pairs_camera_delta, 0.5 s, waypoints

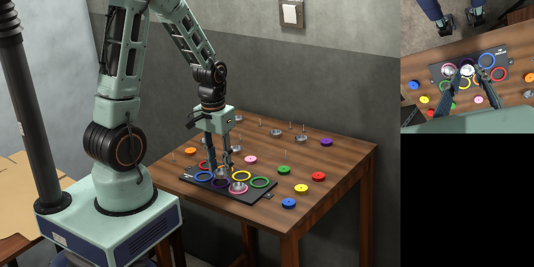R 55 91 1591, 11 88 46, -76 -23 61, 39. Base. Camera 882, -11 -88 -46

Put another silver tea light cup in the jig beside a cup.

position x=-2 y=+10 z=+2 rotation rx=-0.1 ry=+0.2 rz=+0.1 grip=-1 | base forward=+0 left=+0 turn_left=+0.0
